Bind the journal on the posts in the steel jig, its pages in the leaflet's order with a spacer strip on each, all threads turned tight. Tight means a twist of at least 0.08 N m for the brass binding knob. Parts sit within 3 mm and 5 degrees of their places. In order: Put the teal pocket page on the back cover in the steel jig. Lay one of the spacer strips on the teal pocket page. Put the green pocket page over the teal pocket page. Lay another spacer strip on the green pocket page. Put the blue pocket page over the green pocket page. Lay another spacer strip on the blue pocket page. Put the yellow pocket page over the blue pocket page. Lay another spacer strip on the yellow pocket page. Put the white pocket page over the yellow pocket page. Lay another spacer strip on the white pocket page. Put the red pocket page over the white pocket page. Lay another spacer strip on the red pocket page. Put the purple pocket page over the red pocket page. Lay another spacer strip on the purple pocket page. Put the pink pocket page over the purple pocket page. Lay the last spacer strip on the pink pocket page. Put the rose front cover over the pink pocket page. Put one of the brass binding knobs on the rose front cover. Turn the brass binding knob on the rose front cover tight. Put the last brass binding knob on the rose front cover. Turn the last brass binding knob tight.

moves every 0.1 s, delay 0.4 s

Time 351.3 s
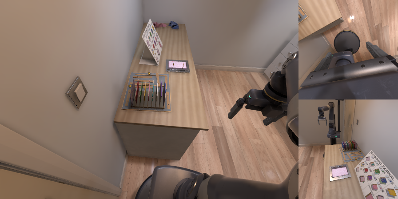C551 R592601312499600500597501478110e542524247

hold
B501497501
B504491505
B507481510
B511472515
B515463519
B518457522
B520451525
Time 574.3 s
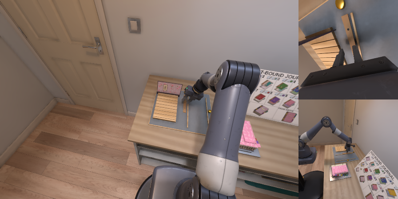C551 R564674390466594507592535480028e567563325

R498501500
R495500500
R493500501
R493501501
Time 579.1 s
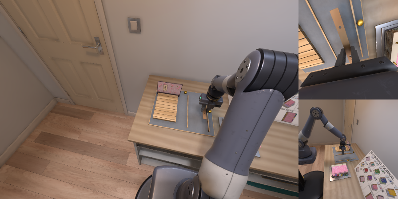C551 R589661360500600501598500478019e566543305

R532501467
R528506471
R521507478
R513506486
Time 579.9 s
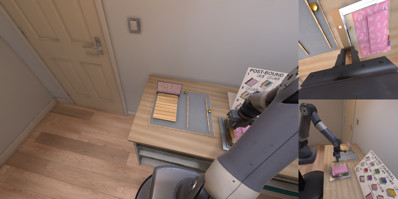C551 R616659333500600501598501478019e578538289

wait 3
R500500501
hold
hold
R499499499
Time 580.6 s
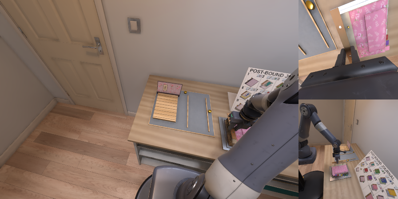C551 R617660332500600500598500478019e579538289

hold
hold
hold
hold
hold
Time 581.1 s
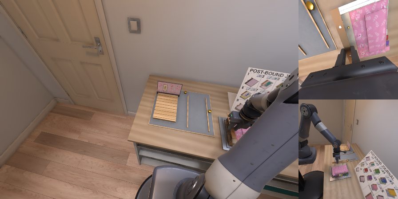C551 R617660332500600500598500478019e579538289

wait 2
R509501493
R516502488501501500500
R512503491
R504504497
R500505500
R499505500
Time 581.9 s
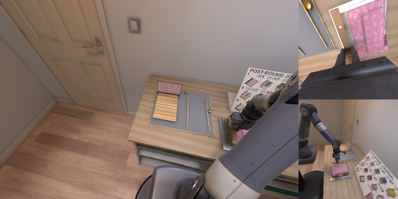C551 R620661329500600501597501477019e581539288

R500504499
R500504499
R500504499
R500504500
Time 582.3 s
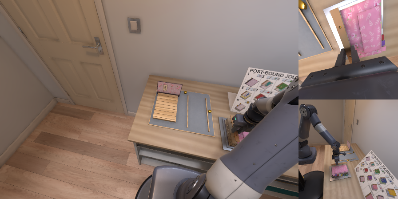C551 R621663329500600501597500477019e583540289

R500503500
hold
hold
hold
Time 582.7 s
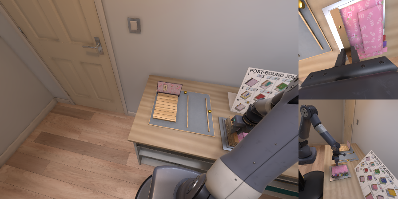C551 R621665329500600501597501477019e584540290

hold
R499503499
R499506499
R500505500
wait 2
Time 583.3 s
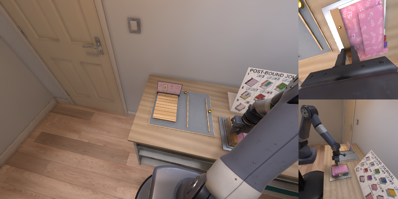C551 R621666329500600501597500477019e584541290

hold
R500499499500500500510
R500499499500500500508
hold
hold
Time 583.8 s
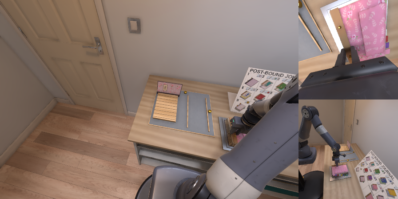C551 R621667329500600501597500477019e585542291

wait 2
R496478503501498500488
R492459508502495501500
R485464516504490503500
R479479524506486504500
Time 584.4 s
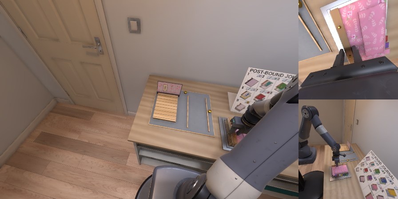C551 R621667329500600501597500477027e585541291

R475488529507484505500
R475491528507483505500
R475491528507483505500
R474491529507483505500
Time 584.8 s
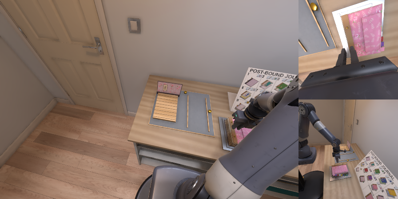C551 R618655333498600504599503485015e578536287

R475491527507484505500
R475491527508484505500
R474491527508483505500
R475491527507484505500
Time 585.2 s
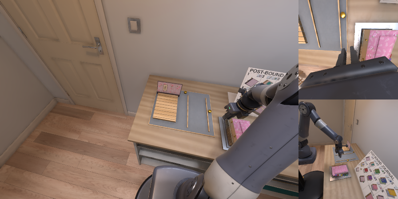C551 R605650347487598514598511515015e574536289

R475491527507484505500
R475490527507484505500
R475490526507484505500
R475491526508484505500
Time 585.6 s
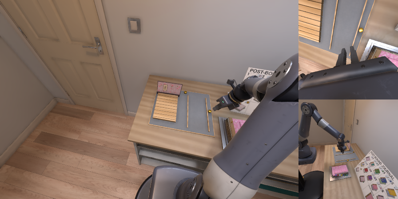C551 R595646358477595519592514537015e573537292

R475490526508484505500
R475490526507484505500
R475490526507483504500
R475491526507484504500
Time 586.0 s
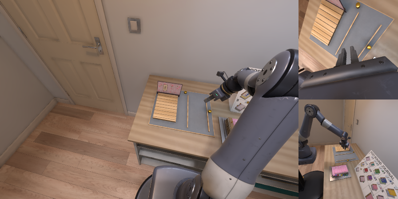C551 R583642371464591522576515563015e571540298

R473492526507484505500
R472493529508484505500
R469497533508484505500
R467501534507485505500
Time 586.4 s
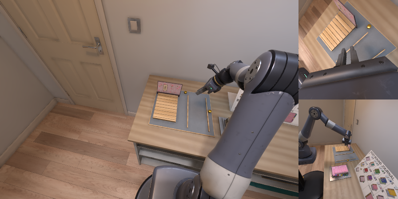C551 R572638383452586521557512582015e570544306

R468505533505487504500
R472507530504490503500
R479506522503494502500
R487504513503497501500
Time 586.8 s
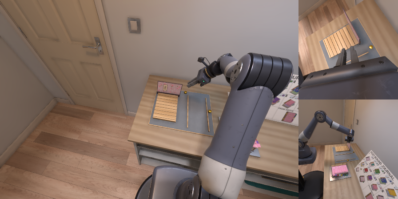C551 R558636397442580516534506594015e568554317

R494501506502499501500
hold
R501499499
hold
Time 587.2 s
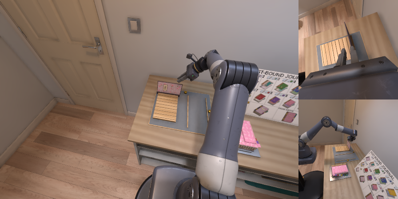C551 R548639408437577512521502598015e565563325

hold
hold
hold
R501499498
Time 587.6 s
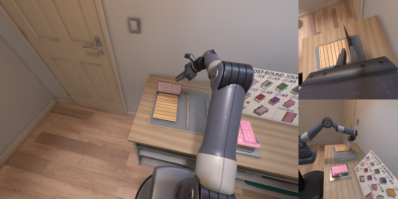C551 R547639410436576513521501598015e565563325

hold
hold
hold
hold
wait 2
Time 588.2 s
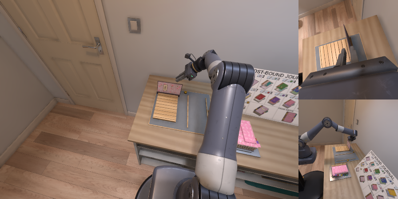C551 R547639409436576513521501598015e565563325

R499506500
R498514500
R498521500
R500522499
R500518499
R500513499
R500507499
R501504498
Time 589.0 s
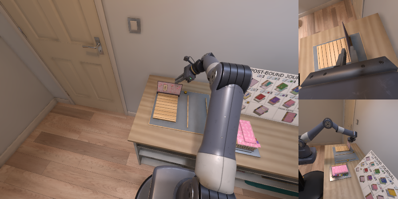C551 R546646410436576513521501598015e566567328

hold
R500500499
R500500499501500500485
R500499499
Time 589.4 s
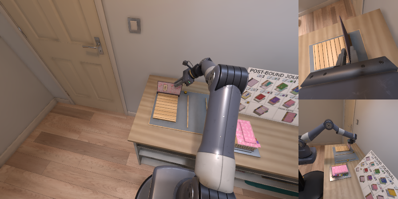C551 R546651410436576513521501598015e566568329

R501498499500500500500
hold
hold
R500499499
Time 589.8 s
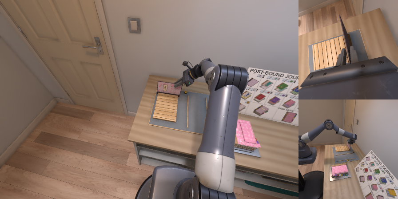C551 R546652410436576513521501598014e566568329

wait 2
R500497499
R500494499
R500490499
R500487499
R500481499
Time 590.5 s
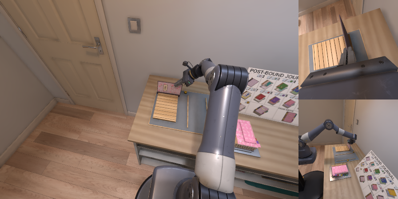C551 R546652410436576513521501598002e566568329

R501473498
R506461497
R510451497
R512447497
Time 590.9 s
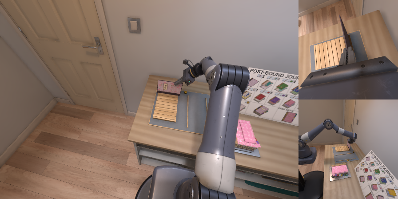C551 R546647410436576513521501598002e565566327

R513448495
R519452489498503503500
R524464481496506507500
R527481474494509510500
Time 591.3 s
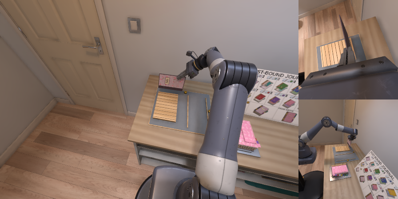C551 R549629409436576513521501598002e566559322

R528498471493511512500
R528506470493512512500
R528507470492512512500
R528507469492512512500
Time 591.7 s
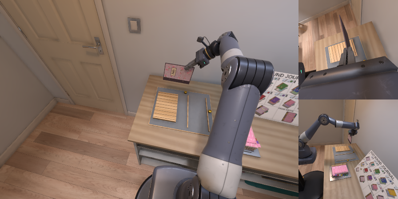C551 R558611403432572514527506596002e571553315

R528508469492512512500
R528507470492512512500
R529506470492512512500
R529507470492512512500
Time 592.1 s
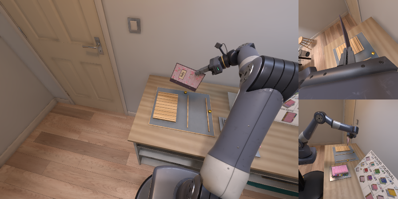C551 R569613392424562519540521589002e577550309

R529507469492512512500
R528508470493511512500
R528508470493512512500
R529509471492512512500
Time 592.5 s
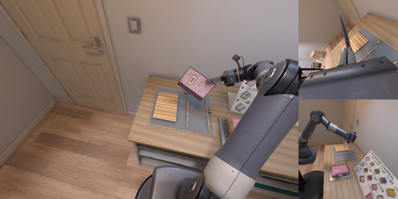C551 R583617378418549529551542575002e587549301

R529509471492512512500
R530511471492512512500
R529511470492512512500
R530512470492512512500
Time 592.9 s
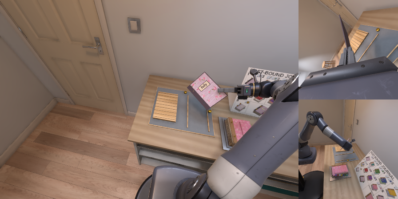C551 R595620366416538538554558561002e593550296

R530513471493512512500
R530514471492512512500
R530515471492512512500
R530517471492512512500
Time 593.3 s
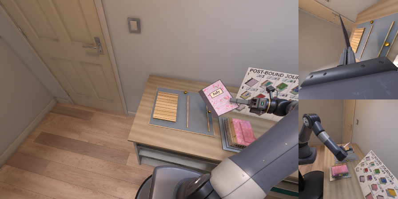C551 R610626352418527551551576541002e605554288

R530519471492513512500
R530519471492513512500
R530519471493512512500
R528518474493511511500
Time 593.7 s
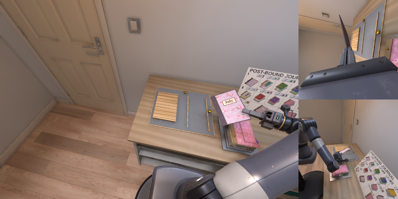C551 R622631341424520561543587525002e612559281

R524516478494509509500
R518512483495507507500
R511507489497505504500
R505504495499503502500
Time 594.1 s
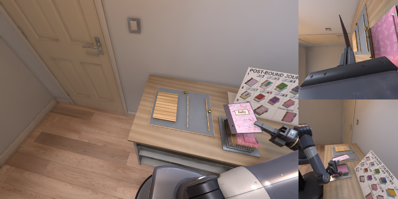C551 R637641327435514574527596505002e623569270

hold
hold
hold
hold
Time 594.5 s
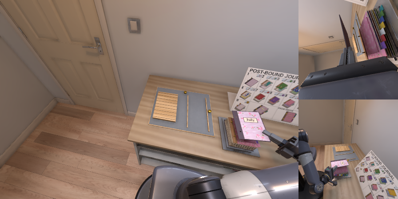C551 R644646321440513579518598497002e626572266

R498499500
R498499501
R498499501
hold
hold
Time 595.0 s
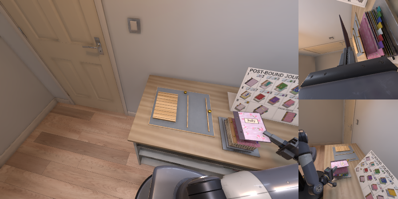C551 R644646321441513580517598497002e626573265

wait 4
R499510501
R499519501
R499522501500500501500
R499518500
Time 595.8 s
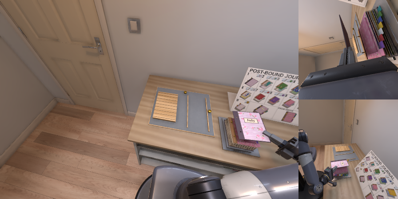C551 R644646321441513580517598497002e626572266

R499514500
R499510500
R500507500
R500506500
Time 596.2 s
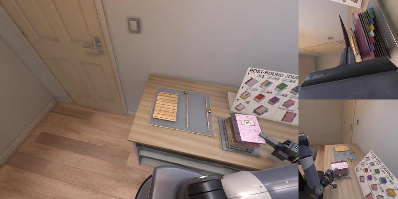C551 R644655321441513580517599497002e629579266

R499505500
R499504500
R499502500
R499501500
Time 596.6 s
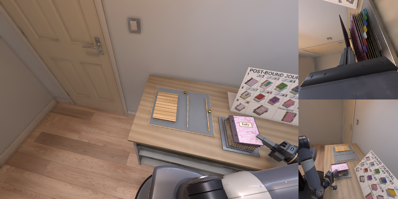C551 R644659321441513580517599497002e630582267

hold
hold
hold
R499500500
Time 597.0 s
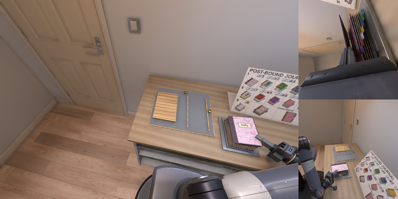C551 R644660321441513580517599496002e631583267

hold
hold
hold
R499500500500500500514
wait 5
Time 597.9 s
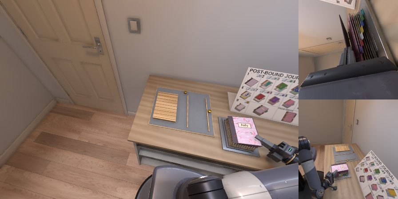C551 R644660321441513580517599496010e631583267

R510498497
R522497494
R526497493
R522496496500499498515
R510493503499496494500
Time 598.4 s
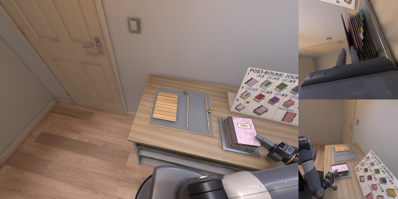C551 R644660321441513580517599496016e631584266

R498489510497492489500
R488487515497490486500
R483487518497489485500
R479489520497488485500
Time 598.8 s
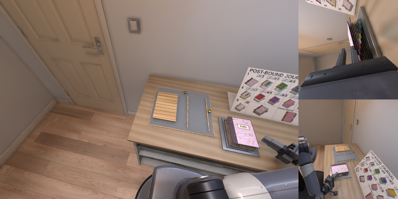C551 R655659319440515578519598496026e632588266

R477491522497488485500
R475495525497489486500
R473498529497489485500
R471501532497488485500
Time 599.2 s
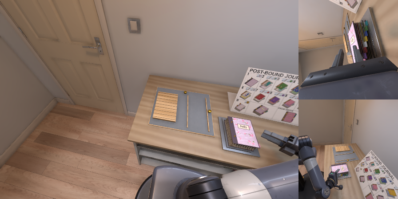C551 R651654325434529569537593496031e629580271

R469502534497488486500
R467504536497489485500
R468504535497489485500
R468504536497488485500
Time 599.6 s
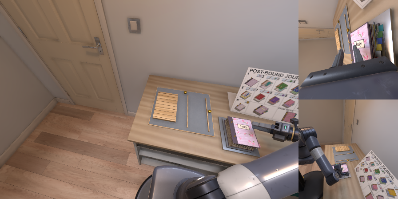C551 R638652338432549554559581502031e618567284

R469504535497489485500
R469504535497489485500
R470503535497489486500
R470503536497489485500
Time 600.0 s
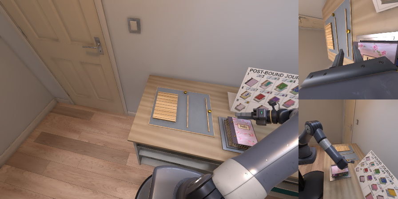C551 R624654354436566539574566510031e606561295

R469504537497489485500
R469503536497489485500
R470503535497489485500
R471503535498489486500
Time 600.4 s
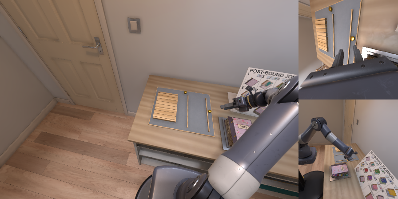C551 R611657369447581525585549522031e594558306

R470503536498489486500
R470504538498488485500
R470506537497489485500
R470512537497490486500
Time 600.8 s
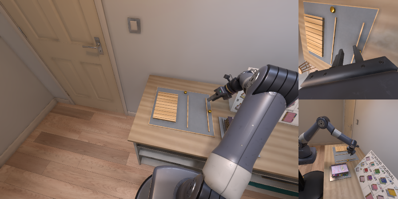C551 R598658385463592513589530535031e582560316

R471518536498490487500
R475523530499492490500
R479523525499494493500
R485519518499496495500
